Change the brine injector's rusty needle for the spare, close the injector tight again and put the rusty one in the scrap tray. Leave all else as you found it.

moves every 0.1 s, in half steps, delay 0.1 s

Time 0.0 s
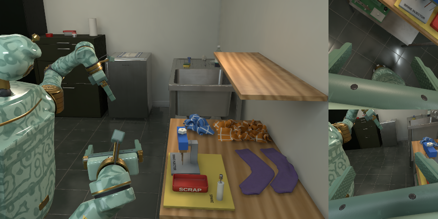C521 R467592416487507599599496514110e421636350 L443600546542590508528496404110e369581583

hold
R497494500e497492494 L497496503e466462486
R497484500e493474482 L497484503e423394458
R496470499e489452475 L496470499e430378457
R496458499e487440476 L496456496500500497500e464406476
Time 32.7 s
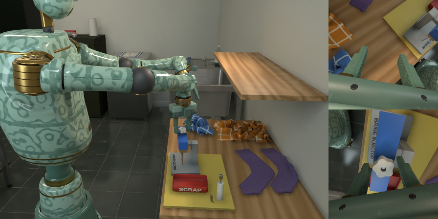C521 R522634525499600500600501507048e481561468 L541619590534579449417500444056e450579613

R500498500499616499500
R499498501500616500500
R499500499500614500500
R499500499499614499500
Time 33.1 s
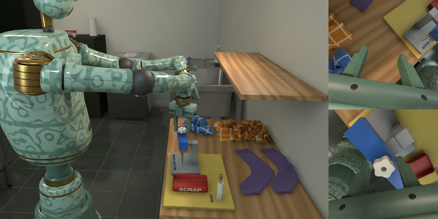C521 R522634525499600500579501439048e481562468 L541619590534579449417500444056e450579613

R500498500499614499500
R500498500500616497500
R499498499501616499500
R499500499500614500500e497516497
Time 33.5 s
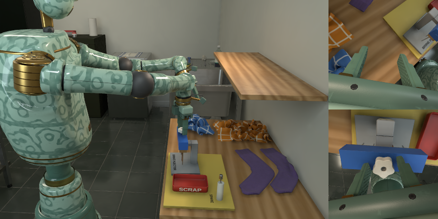C521 R522633525500600500497500400048e481564467 L541619590534579449417500444056e450579613

R500500500500614500500
R499500501500616500500
R497500500500616500500
R497498500500614500500
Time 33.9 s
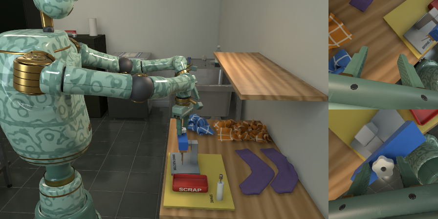C521 R522634525500600500423500436048e480567466 L541619590534579449417500444056e450579613

R500498500500614500500
R500498500500614500500
R499500499500616500500
R499498499500616500500
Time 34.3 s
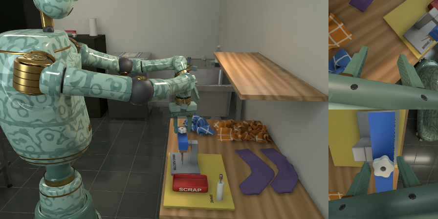C521 R522634525500600500400500503048e480569466 L541619590534579449417500444056e450579613

R497500500500612500500
R499500501500600500500
R499498501500584500460
R500498500500554500460
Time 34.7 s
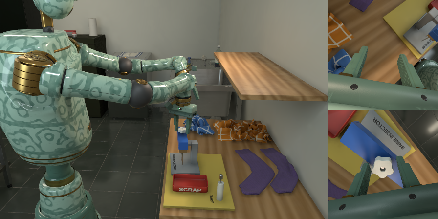C521 R522633525500600500431500573034e479571466 L541619590534579449417500444056e450579613

R499500499500526500461
hold
hold
hold
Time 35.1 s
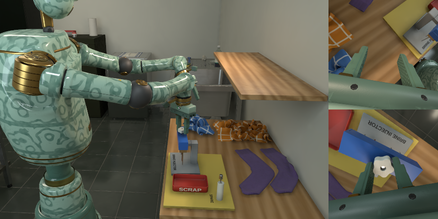C521 R522633525501600500436500577034e479572466 L541619590534579449417500444056e450579613

hold
R497500500499456501500e499502504
R497500500499412501500
R497500500500392500500
R497500500500390500500
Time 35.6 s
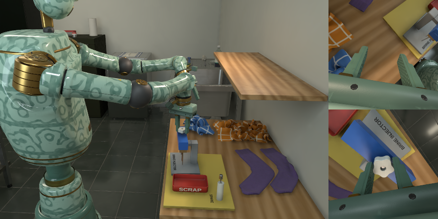C521 R522633525501600500404500528034e479571467 L541619590534579449417500444056e450579613

R499500499500390500500
R499500499500390500500
R499500499499390501500
R499500499499392501500
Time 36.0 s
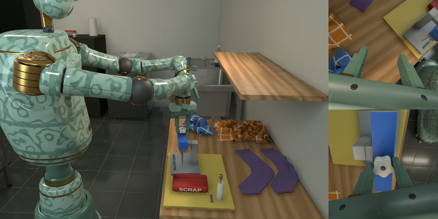C521 R522633525500600500413500450034e480568466 L541619590534579449417500444056e450579613

R499500499500392500500
R499500499500392500500
R499500499499390501500
R500500500500390500500
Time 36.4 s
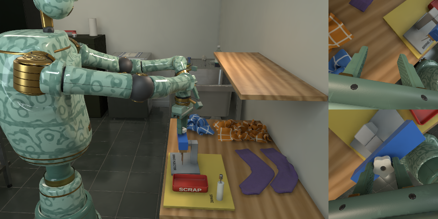C521 R522633525500600500465500406034e481565466 L541619590534579449417500444056e450579613

R500500500500392500500
R500500500500392500500
R500500500500390500500
R500500500500390500500
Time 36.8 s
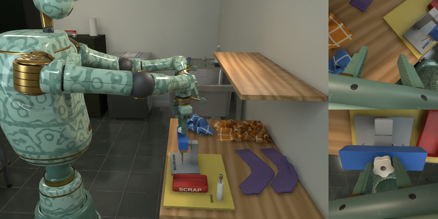C521 R522633525500600500542500409034e481563467 L541619590534579449417500444056e450579613

R500500500500390500500
R500500500500392500500
R500500500500392500500
R499500501500390500500
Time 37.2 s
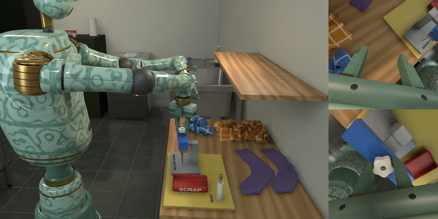C521 R522633525500600500597500476034e481561467 L541619590534579449417500444056e450579613

R499500501500390500500
R499500501500392500500
R499500501500392500500
R497500500501390501500e500502500
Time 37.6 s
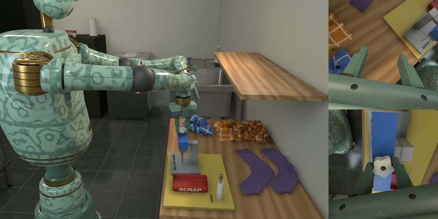C521 R522633525501600500585500552034e481559468 L541619590534579449417500444056e450579613

R497500500500390503500
R497500500499398501500
R497496500500436500500
R497494500
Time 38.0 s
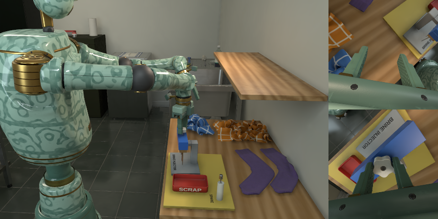C521 R522633525500600500542500591034e481559468 L541619590534579449417500444056e450579613

R497494500501496501500
hold
hold
hold
R499464499
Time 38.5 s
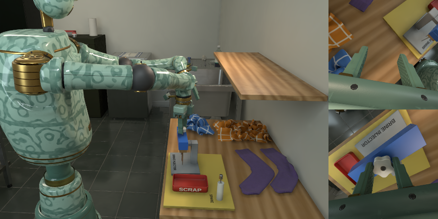C521 R522633525500600500541500591034e481558468 L541619590534579449417500444056e450579613

R497436492500504500500
R488448460500516500500
R480484427499528501500
R478518405499534501500
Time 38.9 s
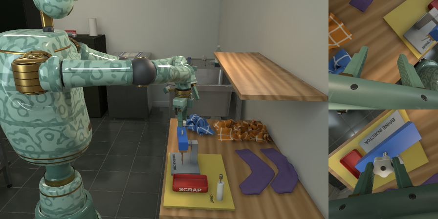C521 R520624518500600500551500586034e484551457 L541619590534579449417500444056e450579613

R477542401500536500500
R475554403500536500500
R474556404499536501500 L497500497
R477556404499536501500 L491502472500508500500
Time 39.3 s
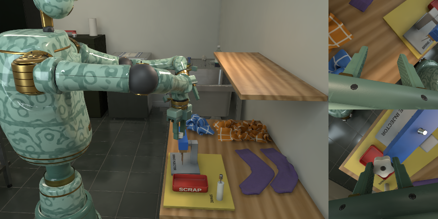C521 R516632500500600500569500573034e483555437 L541619590534579449417500444056e450579613

R477558404500536500500e478536414 L483504444500516500500
R477556404500536500500 L475506420500522500500
R475558405500534500500 L471508407500524500500e501524482
R477564412500534500500 L470508403500526500500e505522475
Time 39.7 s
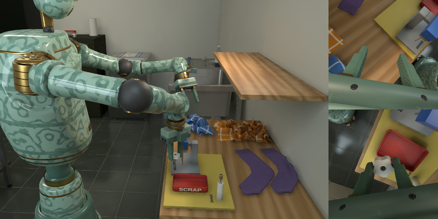C521 R511645479500600500585500552034e478562419 L537621577528579446411500455056e450582611

R480576424500534500500 L470508403500526500500
R487588448500532500500 L471510404500526500500
R493596470500528500500 L471510404500526500500
R497584489500518500500 L470508405500528500500
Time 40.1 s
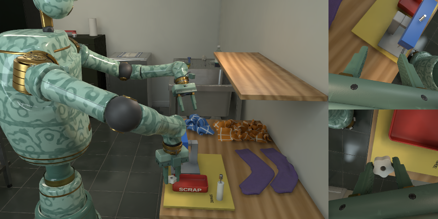C521 R508662466500600500595500530034e473572413 L531623557517580442404500472056e452585605

R499562499499510499500 L470508405499528501500
R500534500 L470508405499526501500
R500512500501500499514 L471508407500524500500
R500502500 L475506422500522500500
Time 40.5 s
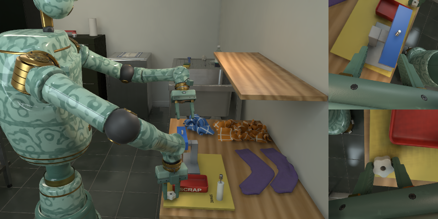C521 R508673465500600500597500524035e472578416 L525625537505579439400500491056e456586596

R499500501500500500500 L480504441500516500500e511506463
L490502468499510499500
hold
hold
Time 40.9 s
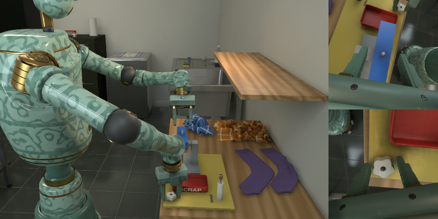C521 R508674465500600500597500524048e472578416 L522626526499579439400500502056e457587591

hold
hold
R499476499 L496520499
R499454499 L494540497
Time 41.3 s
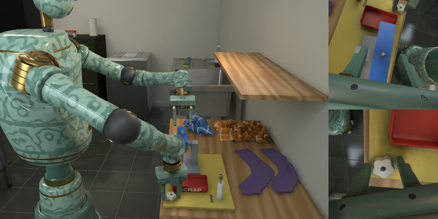C521 R507672465500600500597500524048e472577416 L522627526499579439400500502056e457588591

R500442500 L496548496
R500440500 L499544499
R500442500 L500540500
R499452501 L499534501
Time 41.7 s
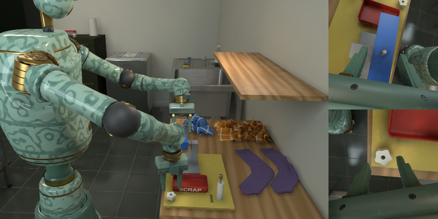C521 R508658465500600500597500524048e473570412 L521638525499579439400500502056e456591589

R497472500 L499520501
L499508501
L500502500
R500500500 L499500499501500501493
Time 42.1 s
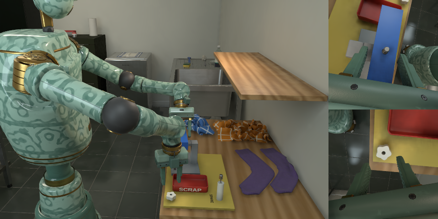C521 R507656465500600500597500524048e473568411 L521640526499579439400500502056e455592588

L499500499
L500500500500500500493
hold
L499498501500500500493
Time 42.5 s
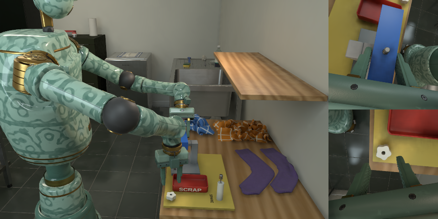C521 R508656465500600500597500524048e473568411 L521640525499579439400500502042e456592588

hold
L499498499500500500493
hold
hold
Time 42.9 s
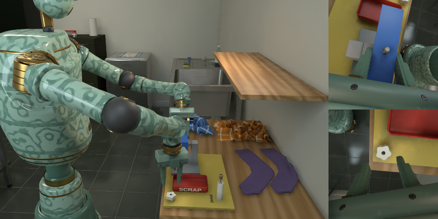C521 R508656465500600500597500524048e473568411 L521640525499579439400500502039e456592588

L499498501
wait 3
L500470500
L500440500
L500422500
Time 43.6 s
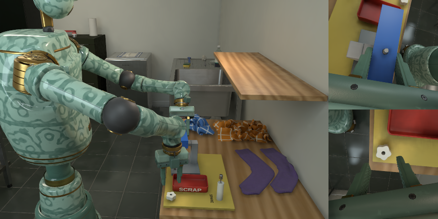C521 R508656465500600500597500524048e473568411 L521634526499579439400500502039e456590590

R500496503500502500493 L499418501
R504488521507508499500 L501416504500498500500e509474517
R510476544514516497493 L507420513500494500500
R513468561520524497500 L521444538500484500500
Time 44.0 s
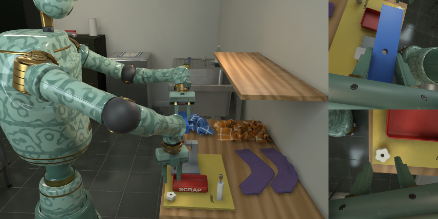C521 R509654469501600505598498518034e473568411 L522618527500580440400500500039e458584593

R516464569524528496496 L534468565497474500500
R517464571525528494500 L542494580497468500500
R517462571525528497500 L544506586500464500500
R517460571525528497500 L544512586500464500500
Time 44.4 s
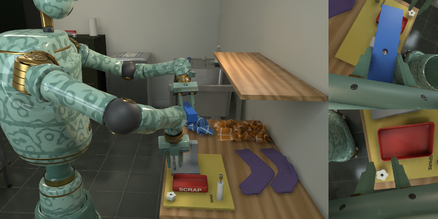C521 R512646484506597522600494497030e473570413 L530615542513579440402499478039e456582600

R519460572525528494500 L546512585501464499500
R519460572525528494500 L546512585501464499500
R519460569524528496500 L544510583501466499500
R519462569525528497500 L536508572500472500500e496502504
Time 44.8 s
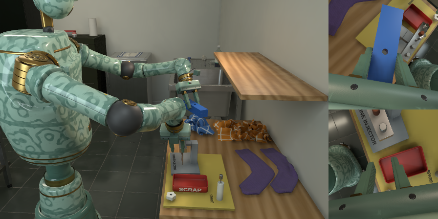C521 R517638499515592537597494475030e474572416 L540618560528579446411500454039e454582604

R519460569527528496500 L527506555500478500500
R519460569525528494500 L514504528501488499500
R517460568524528496500 L504500510
R516464558521524496500 L500498500500498500500
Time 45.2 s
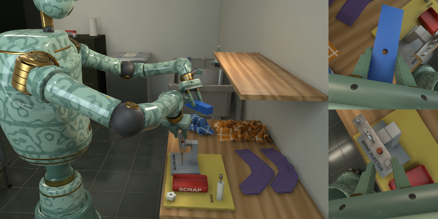C521 R521630514526584548589498455030e475576422 L544618568534579449416500445039e454582604

R513472544517520497500 L499498499
R506486523
R501494507504504499500
hold
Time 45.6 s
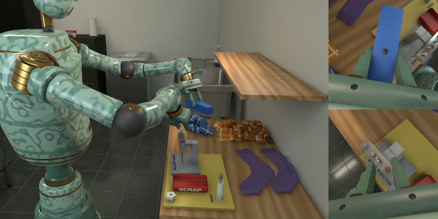C521 R523626520532579552585501447030e476577425 L544618568534579449417500444039e454582604

hold
R500522500
R501546501
R499554501
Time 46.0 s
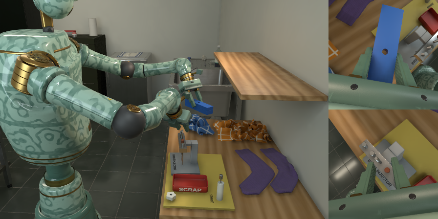C521 R523631520532579552585501447030e475580425 L544618568534579449417500444039e454582604

R500548500
R499542499
R499536499
R499522501
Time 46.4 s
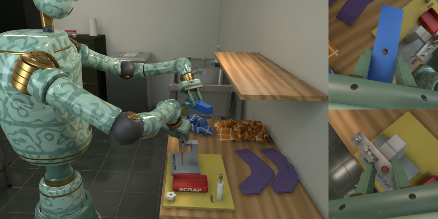C521 R523640520532579552585501447030e473585427 L544618568534579449417500445039e454582604

R500510500
hold
hold
R499498499500500500495
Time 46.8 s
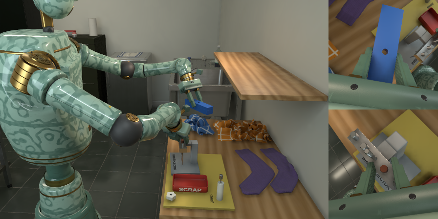C521 R523642520532579552585501447030e473586427 L544618568534579449417500445039e454582604

hold
R499498501500500500495
hold
R499500499500500500495
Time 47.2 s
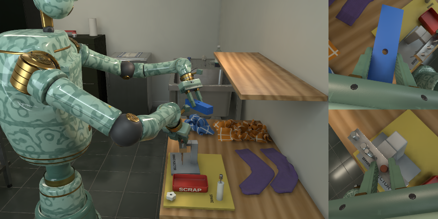C521 R523642520532579552585501447020e473585427 L544618568534579449417500445039e454582604

R499500499
R499500499500500500495
hold
R500498500499500499497
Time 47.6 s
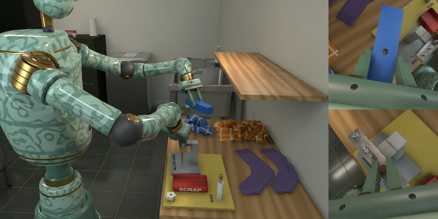C521 R523642520532579552585501447012e473586427 L544618567534579449417500445039e454582604

hold
R499498501500500500497
R497500500500500500497
R497498500500500500497
R499498499500500500497
R500498500500500500497
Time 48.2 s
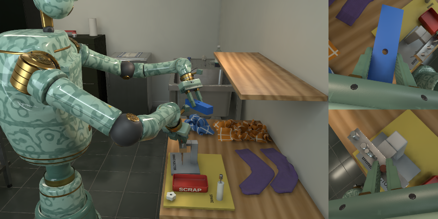C521 R523642520532579552585500447012e473585427 L544618568534579449417500445039e454582604

R500494500500500500497
R497466500500500500497
R497432500500500500497
R500406500500500500497
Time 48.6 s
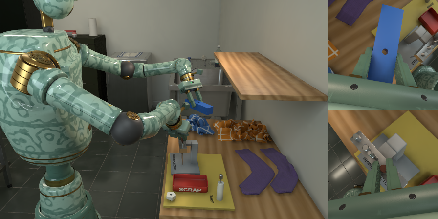C521 R523632520532579552585500447012e474582426 L544618568533579449417500445039e454582604

R500394500500500500497
R500388497500500500505
R501396493500504503500
R508436480496516510500
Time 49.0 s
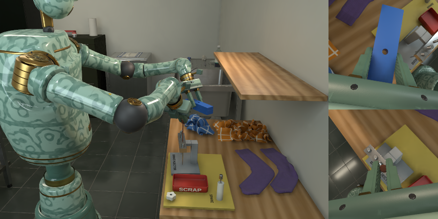C521 R523612519533579551584500446012e478570424 L544618568534579449417500445039e454582604

R515480465493526516500
R519514457490532518500
R519528455490534518500
R518534453489534517500
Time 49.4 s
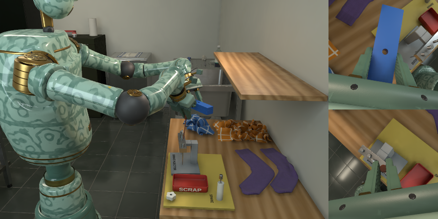C521 R527613511532586540570507429012e479567424 L544619567533579449417500445039e454582604

R518536453489532517500
R517536455490532518500
R517536455490534518500
R517534455490534518500
